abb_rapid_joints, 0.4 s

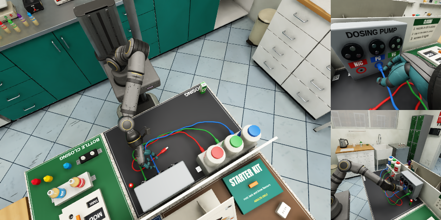R joints 145 -44 119 99 103 38 -24, 637 -42 87, 41 55 -73, 76 -65 -5, 15, tips 13 20 104, 13 59 105, 5 36 62. Torso joints 535. Base. Camera 814 -18 899, -43 14 -89, 43 90 -6
MoveAbsJ [145.3,-43.5,118.8,98.6,102.8,38.0,-24.3], vmax, fine, tool0;
g_MoveTo 14.5;
Set_thumb [12.8,20.3,104.4];
Set_index [12.9,58.6,105.2];
Set_middle [5.1,36.3,62.4];
Set_torso [535.0];
Set_base [0.0,0.0,0.0];

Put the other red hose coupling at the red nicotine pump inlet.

MoveAbsJ [153.5,-48.5,118.2,92.9,104.7,59.2,-39.7], vmax, fine, tool0;
g_MoveTo 14.3;
Set_thumb [12.2,20.5,104.4];
Set_index [13.0,58.4,105.2];
Set_middle [5.6,36.4,62.7];
Set_base [-0.1,-0.1,0.0];
